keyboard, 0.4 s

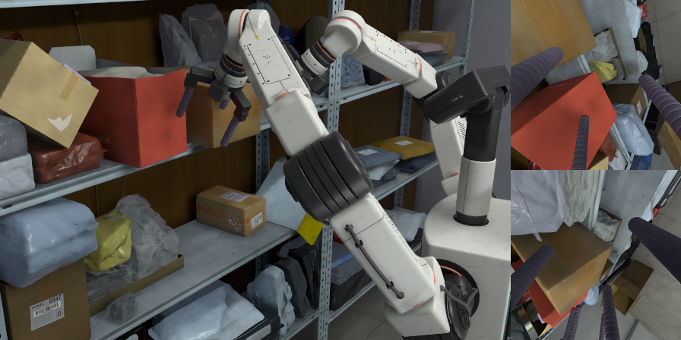R 49 325 1478, -67 72 17, 70 54 47, 115. L -98 319 1268, -36 81 45, 51 58 -63, 116. Camera 1493, 0 32 95, 100 0 0

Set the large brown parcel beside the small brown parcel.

R> a29 f1 w8 k1 q1 j3 L> a14 f4 w45 i7 q4 l1
